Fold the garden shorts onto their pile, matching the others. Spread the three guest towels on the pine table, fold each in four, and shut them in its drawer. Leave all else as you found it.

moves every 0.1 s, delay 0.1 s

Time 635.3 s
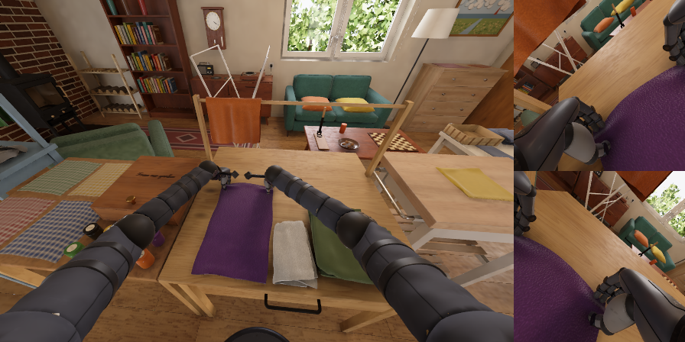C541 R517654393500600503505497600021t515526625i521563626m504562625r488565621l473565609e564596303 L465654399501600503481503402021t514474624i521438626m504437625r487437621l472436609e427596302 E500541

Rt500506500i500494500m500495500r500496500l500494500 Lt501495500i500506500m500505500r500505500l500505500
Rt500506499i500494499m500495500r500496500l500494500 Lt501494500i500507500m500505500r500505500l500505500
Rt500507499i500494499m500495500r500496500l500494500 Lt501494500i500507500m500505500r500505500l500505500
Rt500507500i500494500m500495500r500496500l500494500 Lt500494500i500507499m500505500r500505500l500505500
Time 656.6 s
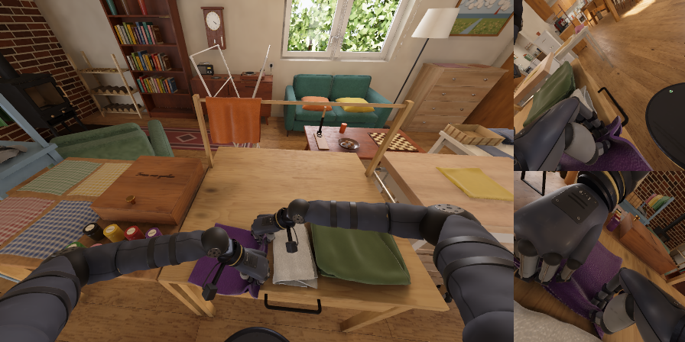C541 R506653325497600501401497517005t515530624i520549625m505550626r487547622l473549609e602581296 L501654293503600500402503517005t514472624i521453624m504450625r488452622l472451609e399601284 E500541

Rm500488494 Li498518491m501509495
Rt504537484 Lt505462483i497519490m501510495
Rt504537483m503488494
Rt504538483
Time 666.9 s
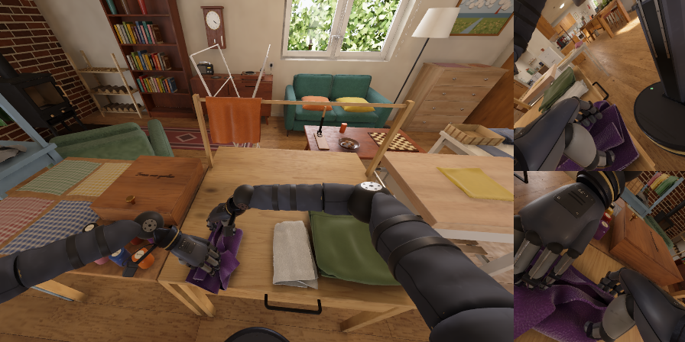C542 R471646332505600499404505527060t515509624i521585625m504585625r487585622l473587609e568579310 L459647299510600498404510527060t515491625i521416626m504416625r487416622l473413609e373582262 E500541

R502500499501500504500 L501501498501500504500
R501503500501500504500 L501503498500500503500
R501506500 L500505499500500503500e501499504
R500509500500500502500 L500508500501500502500
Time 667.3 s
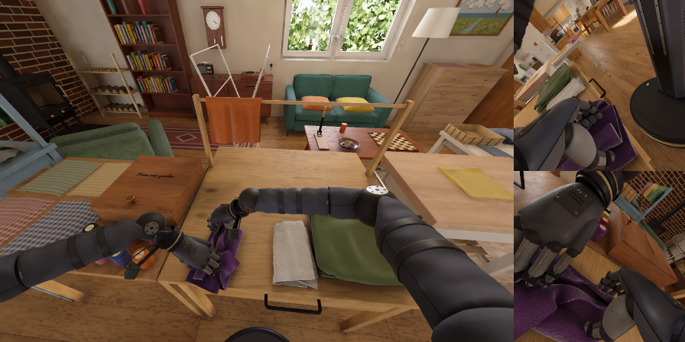C542 R472647331499600500404499527060t515509624i521585625m504585625r487585622l473587609e571581309 L459649299504600498404504526060t515491625i521416626m504416625r487415622l473413609e374581263 E500541

R500510499501500502500 L501509501501500502500
R501507499 L501507500
R500503500
hold
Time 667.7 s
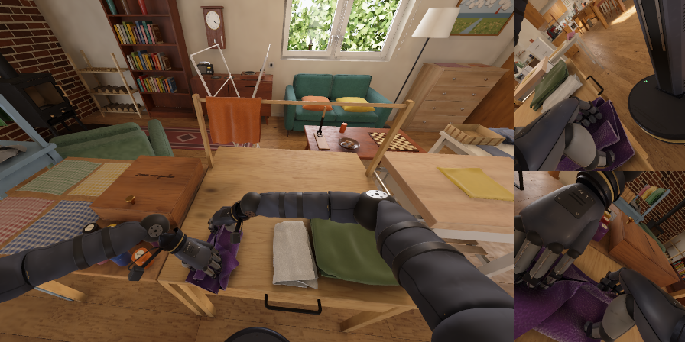C542 R471650331498600501404497527060t515509624i521585625m504585625r487585622l473587609e571583308 L459651299502600499404503527060t515491625i521416626m504416625r487416622l473413609e374582264 E500541

hold
hold
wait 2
R498500501t499500501 L498500500r501499500
R496500502 L495500501
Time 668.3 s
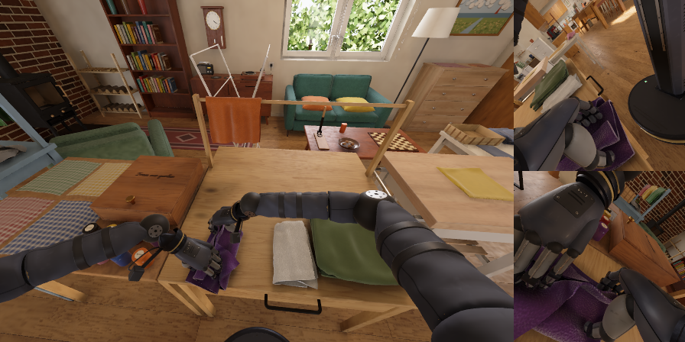C542 R471650332498600501404498527061t515509624i521585625m504585625r487585622l473587609e571583308 L458651299503600499404503527060t515491625i521416626m504416625r487415622l473413609e374582264 E500541

R493500502 L493500502
R491500502 L491500503
R490501502t500503500i500497501m500499500r500494500l500494500 L490500503r499500500
R489501503t501509499i500494500m500497499 L490500503
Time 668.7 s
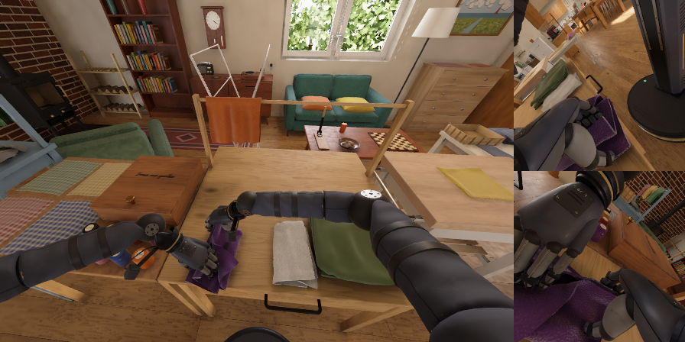C542 R468650333498600501404498527061t515509625i521584625m504585625r487584622l473585610e567583308 L455651300503600499404503527060t515491625i521416626m504416625r488415622l473413609e373581262 E500541

R489500503t501516498i500491500m500495499 L491500502
R490499502i500492499m500495499r500497500l500497500 L491500502
R491500502i500493500m500494500r500494500l500495500 L490500503
R490500503t500502500m500494500r500492500l500492500 L490500503
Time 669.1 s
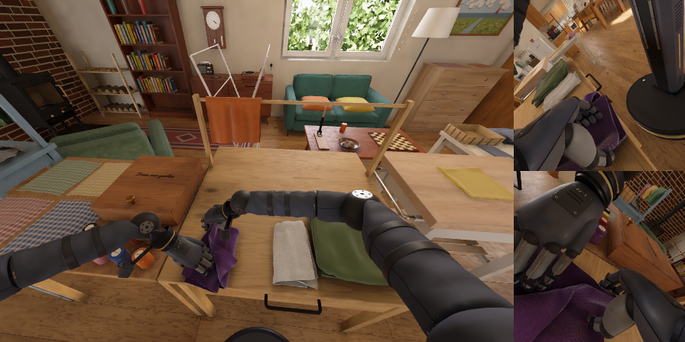C542 R463650334498600501404498527038t516523623i521574625m504579624r487577622l473579609e563584308 L451651301503600499404503527060t515491625i521416626m504416625r487415622l473413609e372580261 E500541

R490499503t500499500r500493500l500493500 L491499502
R490498502t500498501i500498500m500496501r500494500l500494500 L491498502
R490497502e489495502 L490497503
R491497503r500497500l500497500 L490497503
